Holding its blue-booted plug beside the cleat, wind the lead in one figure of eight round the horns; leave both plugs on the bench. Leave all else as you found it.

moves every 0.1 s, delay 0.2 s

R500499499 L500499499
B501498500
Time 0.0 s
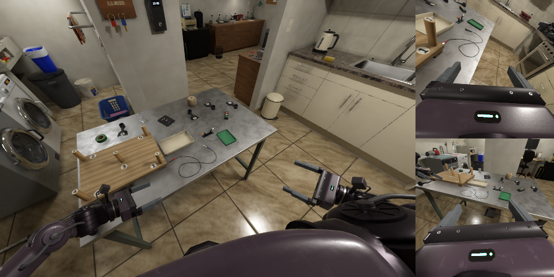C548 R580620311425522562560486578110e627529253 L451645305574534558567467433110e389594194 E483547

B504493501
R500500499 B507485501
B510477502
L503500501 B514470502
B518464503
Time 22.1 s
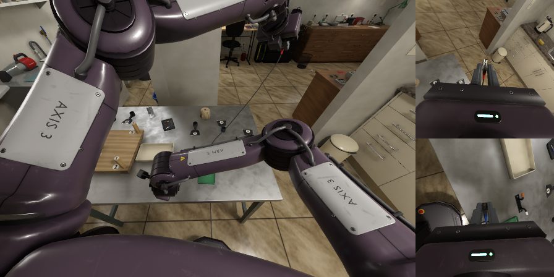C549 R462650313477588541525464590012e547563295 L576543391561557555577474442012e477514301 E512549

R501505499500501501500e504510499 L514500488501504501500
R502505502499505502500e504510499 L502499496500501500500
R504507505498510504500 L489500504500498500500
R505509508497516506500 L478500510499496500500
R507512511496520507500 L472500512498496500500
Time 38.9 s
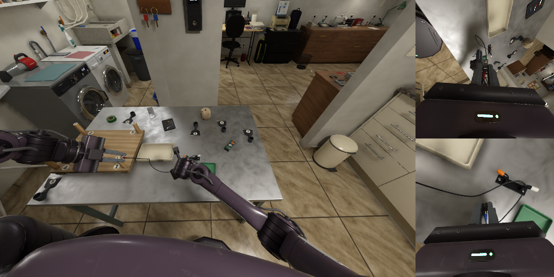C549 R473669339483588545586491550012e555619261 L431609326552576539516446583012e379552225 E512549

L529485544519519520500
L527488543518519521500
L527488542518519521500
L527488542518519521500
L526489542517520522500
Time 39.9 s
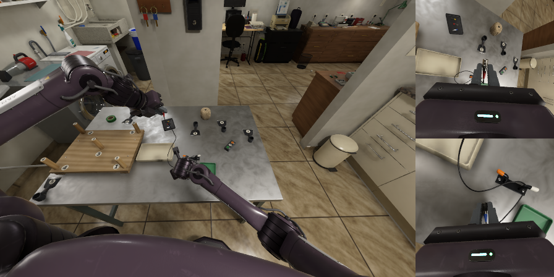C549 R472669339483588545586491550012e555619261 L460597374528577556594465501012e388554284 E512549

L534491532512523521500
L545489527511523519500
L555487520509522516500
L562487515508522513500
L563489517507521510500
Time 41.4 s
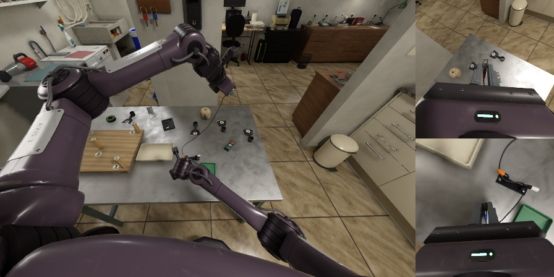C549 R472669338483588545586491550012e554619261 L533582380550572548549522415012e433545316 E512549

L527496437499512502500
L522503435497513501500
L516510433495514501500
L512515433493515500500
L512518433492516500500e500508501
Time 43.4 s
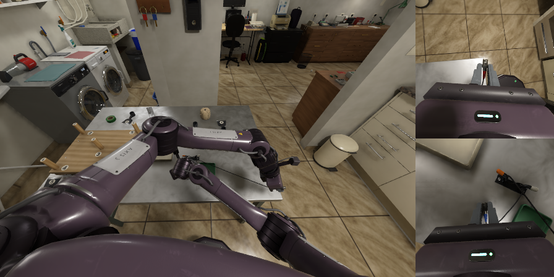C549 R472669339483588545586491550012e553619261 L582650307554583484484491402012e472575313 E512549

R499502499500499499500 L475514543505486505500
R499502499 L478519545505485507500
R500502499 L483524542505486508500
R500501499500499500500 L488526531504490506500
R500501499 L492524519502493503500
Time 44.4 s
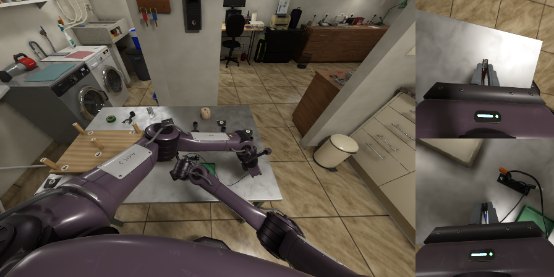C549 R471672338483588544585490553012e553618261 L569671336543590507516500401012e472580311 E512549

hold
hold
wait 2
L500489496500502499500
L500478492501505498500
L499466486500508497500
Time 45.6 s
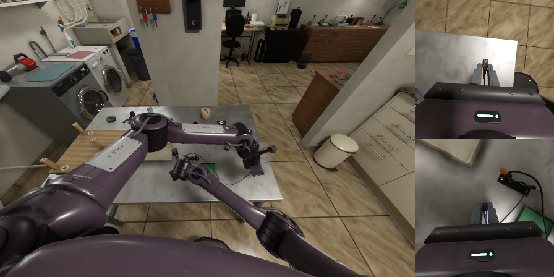C549 R471672339483588544584490553012e553618261 L568650325549587500500500400012e461570317 E512549

L494447463498510496500
L494450463499510497500
L495458462499510497500
L497471462498510498500
L502495467498508498500
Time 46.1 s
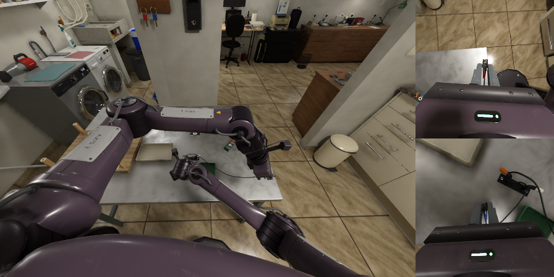C549 R471672339483588544584490553012e553618262 L565622306554583489481499402012e453560319 E512549

L507517474498506499500
L512531483498503500500
L514536490498501500500
L514537493498501500500
L512535495498501500500
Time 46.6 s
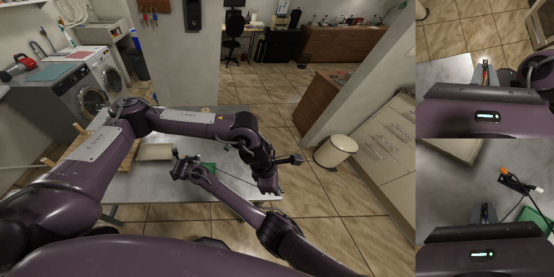C549 R471672339483588544584490553012e553618262 L567627292553582480470496405012e458566318 E512549

L509533496
L507532497
L507531498500500501500
L507529498499500501500
L505524499
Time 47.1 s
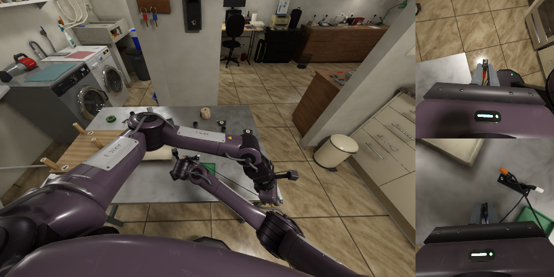C549 R471672339483588544584490553012e553618262 L573647291553582477469494405012e465575315 E512549

L504518498
L502509499
hold
hold
hold
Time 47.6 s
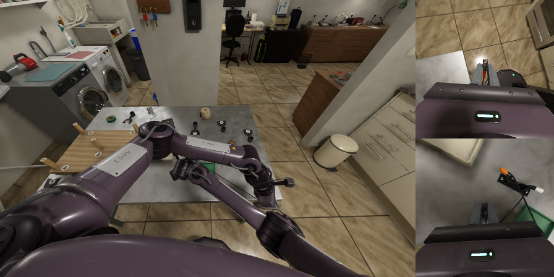C549 R471672339483588544584490553012e553618261 L575657291552582477469493405012e467579313 E512549

L503504502500499500500
L506510507501497501500
L508516512503496502500
L509519516504495502500
L508517519504493503500
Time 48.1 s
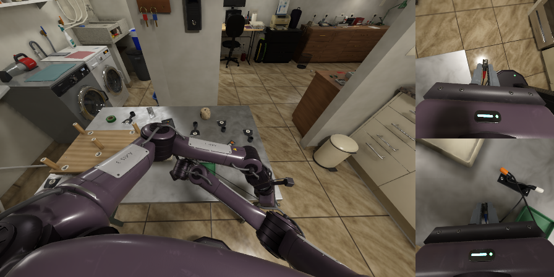C549 R471672339483588544584490553012e553618262 L577661294552583480473494404012e470580312 E512549

L506512522503492504500
L504507524503491504500
L503504524503491504500
L501504523502492504500
L500505520502493503500
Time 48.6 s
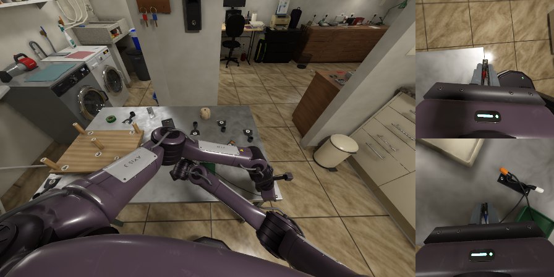C549 R471672339483588544584490553012e553618262 L580667306548588492488498401012e477581309 E512549

L498507516502494502500
L496508511501495502500
L496507508501496501500
L497505504501498501500
L497503502
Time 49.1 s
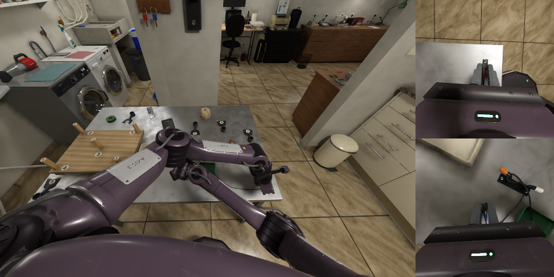C549 R471672339483588544584490553012e553618261 L579671315544590499498500400012e479582308 E512549

hold
hold
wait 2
R500500499499500500524 L500499499500500500524
hold
R500500499500500500500
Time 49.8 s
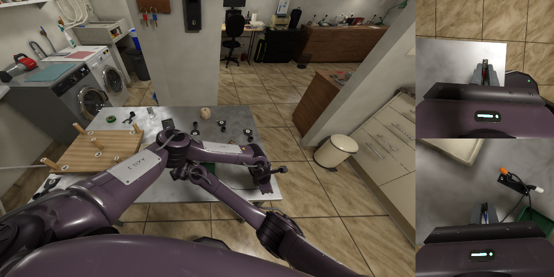C549 R471672339483588544584490553012e553618261 L579672315544590500499500400012e479582308 E512549

hold
hold
hold
hold
R499498499 L498493499500500498500
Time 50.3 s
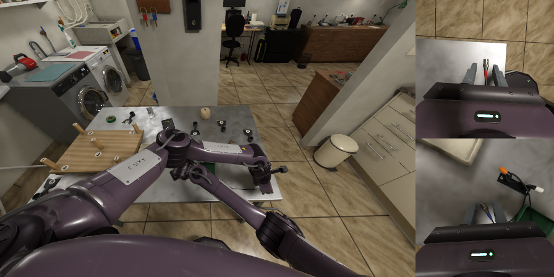C549 R471672339483588543584490553036e553618261 L579672315544590500499500400036e479582308 E512549

R500495498 L496484499500500497500
R500491498 L492472500500499495500
R501488497 L489462500500498494500
R502485495501500500500 L486453502500496496500
R504483494 L484446504500493499500
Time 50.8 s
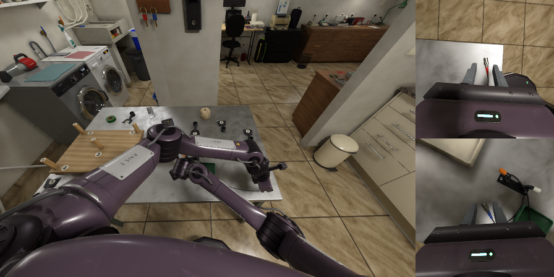C549 R471668338483588543584490553036e553618261 L576661316550587501501500400036e469578313 E512549

R508480491501501500500 L483443506500491500500
R512476488501502501500 L482442506500491501500
R521472484501503502500 L480442507500490501500
R530468480500504502500 L479443508499489501500
R536468478500506502500 L476446511499488501500
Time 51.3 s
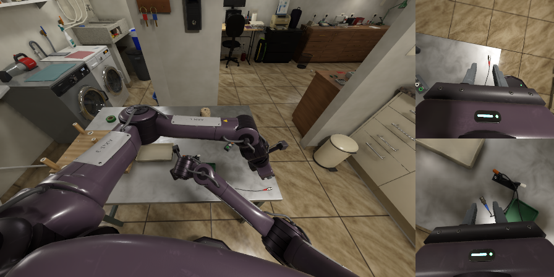C549 R477656332482587546586491551036e559622256 L566630319550586509517501401036e457565318 E512549

R538468479500506502500 L472448514500486501500
R533472482500505502500 L473456515500486501500
R525479485499504501500 L478466512500488501500e487473499
R515488491499503500500 L487480507500493501500e493478499
R506495497 L495492502e497489499
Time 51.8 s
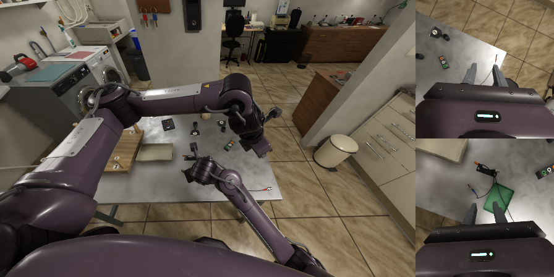C549 R495641323483587547590495543036e563628240 L552605327546586520540500408036e448551319 E512549

hold
R500500499
hold
L500499498500500500500
hold
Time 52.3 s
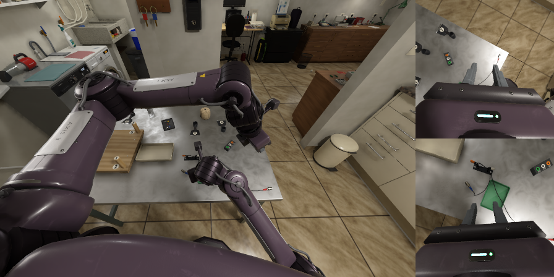C549 R497639322484587547591495541036e562628238 L551602327545587521541501409036e447547318 E512549

hold
L500500499
hold
hold
hold
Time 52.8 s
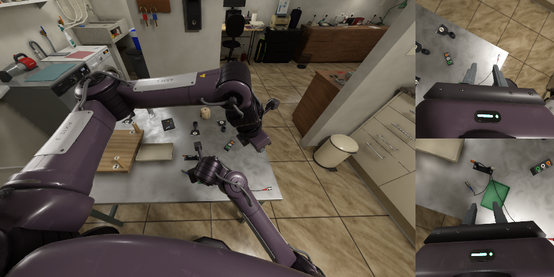C549 R497639322484587547591495541036e563628239 L551603327545587521541501409036e447547319 E512549

hold
hold
hold
hold
hold
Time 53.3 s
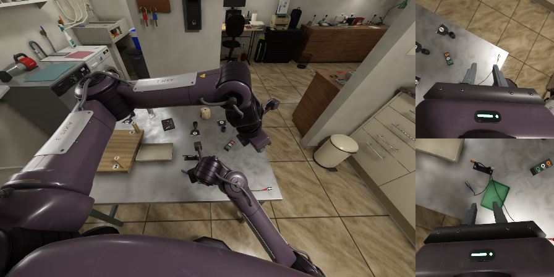C549 R497639322484587547591495541036e563628239 L551603327545587521541501409036e447547319 E512549

done
